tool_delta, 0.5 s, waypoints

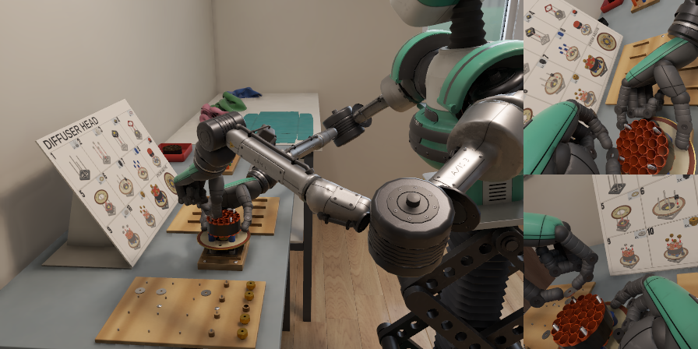R -87 418 845, -9 50 -86, -100 -2 9, 46, tips 18 5 124, 15 89 125, 6 44 74, -10 40 66, -21 39 59. L -114 374 803, 1 100 0, 57 0 -82, 5, tips 18 -32 107, 18 -60 108, 6 -45 64, -10 -42 58, -22 -41 52. Base. Camera 1296, -1 34 94, 100 2 0

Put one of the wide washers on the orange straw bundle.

R497500502501500501501t498499500i498500500m500500500r500500500l501500499 L500500512500500500495t500497498i501504498m500500500r500500500l501501500 B500501501
